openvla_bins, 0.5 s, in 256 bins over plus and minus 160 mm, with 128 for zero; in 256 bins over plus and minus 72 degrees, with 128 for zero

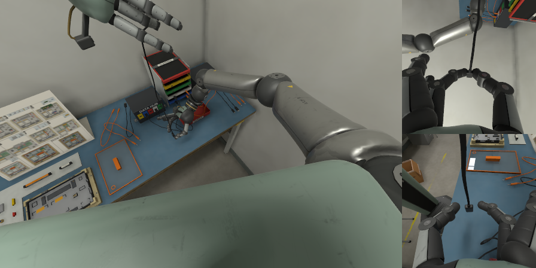R -138 -6 719, -57 79 23, -71 -62 33, 33, tips 0 -27 145, 23 103 129, 0 24 146, -23 103 129. L -108 -249 317, 63 -12 77, -60 -70 38, 5, tips 0 14 143, 23 -78 145, 0 -9 143, -23 -78 145. Base. Camera 756, 0 -48 -88

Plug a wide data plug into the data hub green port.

128 128 131 128 128 128 4 128 143 123 128 124 131 128 107 120 128 126 130 128 128 128 128 128 128 0 128 128 128 128 128 128 128 128 128 128 128 128 128 128 128
